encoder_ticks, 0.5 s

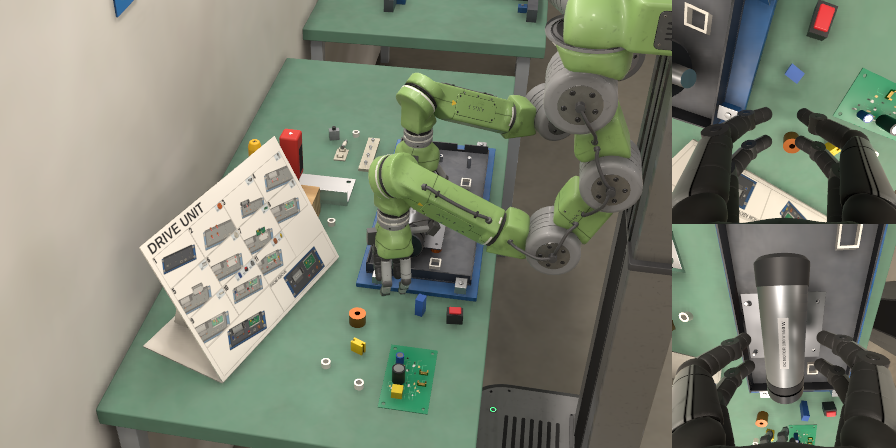R joints -28 -33 65 81 120 148 -32, 366 -45 112, 0 0 -100, -100 0 0, 73, tips 18 -44 146, 18 45 147, -18 45 147, -18 -44 147. L joints -1 -25 38 103 116 154 47, 378 192 83, 1 -1 -100, -36 93 -1, 27, tips 18 22 146, 18 -21 146, -18 -22 146, -18 22 146. Torso joints 808. Base. Camera 179 1515 1246, 18 -77 -61, -98 -21 -2
1728,1671,2784,2975,3413,3729,1684,73,18,-44,146,18,45,147,-18,45,147,-18,-44,147,2042,1768,2478,3214,3363,3798,2578,27,18,22,146,18,-21,146,-18,-22,146,-18,22,146,808,0,0,2048

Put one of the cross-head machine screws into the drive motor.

1728,1665,2805,2964,3398,3748,1669,85,18,-54,148,18,54,148,-18,54,148,-18,-54,148,2042,1767,2478,3214,3362,3799,2578,27,18,22,146,18,-21,146,-18,-22,146,-18,22,146,808,0,0,2048
